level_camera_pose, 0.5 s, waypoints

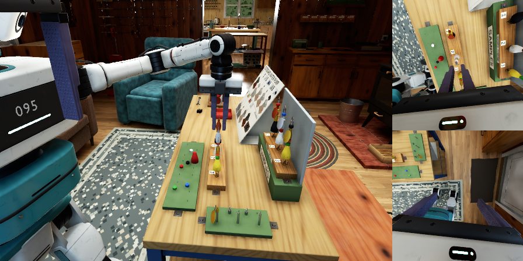R -185 118 244, 0 100 0, -29 0 -96, 128. L 77 344 758, 0 100 1, 99 0 -15, 22. Base. Camera 1318, 0 43 90, 100 0 0
R454530311500600500471500404128 L519586439500600501599500485022 B500500500

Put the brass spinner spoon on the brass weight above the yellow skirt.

L517581412504600507587500451019
